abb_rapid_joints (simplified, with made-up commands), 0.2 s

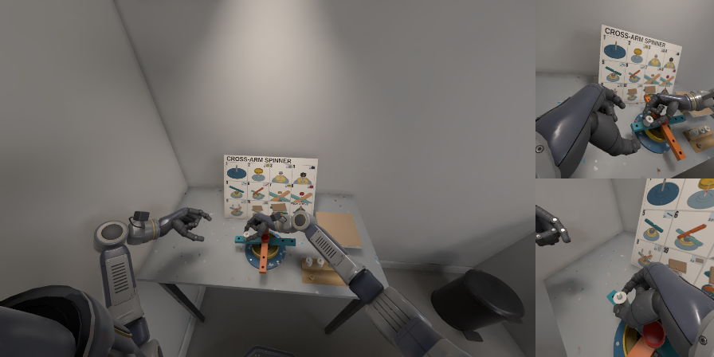R joints 7 39 -56 61 81 -47 1, 482 153 93, -43 62 -65, 82 57 0, 9, tips 17 30 124, 15 63 125, 7 45 62, -10 43 55, -22 41 51. L joints 78 16 -36 100 71 -93 1, 424 282 193, 8 -80 -59, -100 -10 0, 41, tips 15 -8 125, 15 -85 126, 6 -43 74, -10 -41 66, -21 -39 60. Torso joints 660. Base. Camera 116 15 710, 75 12 -65, 16 -99 0
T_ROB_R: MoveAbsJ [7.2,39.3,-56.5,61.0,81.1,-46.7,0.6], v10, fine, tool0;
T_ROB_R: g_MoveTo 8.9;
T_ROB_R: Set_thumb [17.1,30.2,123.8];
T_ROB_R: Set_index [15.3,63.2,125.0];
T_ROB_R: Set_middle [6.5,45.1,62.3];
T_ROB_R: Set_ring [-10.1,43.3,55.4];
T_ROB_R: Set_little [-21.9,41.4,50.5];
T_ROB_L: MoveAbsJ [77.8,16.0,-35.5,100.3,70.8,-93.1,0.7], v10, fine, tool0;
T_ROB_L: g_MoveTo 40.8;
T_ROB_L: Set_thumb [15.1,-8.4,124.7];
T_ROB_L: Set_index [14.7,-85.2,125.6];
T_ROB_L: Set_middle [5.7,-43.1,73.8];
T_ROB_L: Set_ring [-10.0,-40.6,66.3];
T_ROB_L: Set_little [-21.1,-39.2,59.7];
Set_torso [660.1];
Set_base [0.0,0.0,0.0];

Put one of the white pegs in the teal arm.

T_ROB_R: MoveAbsJ [6.4,38.8,-56.2,59.3,81.7,-46.2,-1.4], v60, fine, tool0;
T_ROB_R: g_MoveTo 0.0;
T_ROB_R: Set_thumb [18.3,58.6,112.4];
T_ROB_R: Set_index [20.7,34.1,112.2];
T_ROB_R: Set_middle [6.5,45.2,62.2];
T_ROB_R: Set_ring [-10.2,43.6,55.2];
T_ROB_R: Set_little [-21.5,41.4,50.6];
T_ROB_L: MoveAbsJ [77.8,16.1,-35.5,100.2,70.8,-93.0,0.7], v10, fine, tool0;
T_ROB_L: Set_thumb [15.0,-8.5,124.7];
T_ROB_L: Set_index [14.7,-85.4,125.6];
T_ROB_L: Set_ring [-10.1,-40.3,65.9];
T_ROB_L: Set_little [-20.8,-39.2,59.8];
Set_base [0.0,-0.1,0.0];
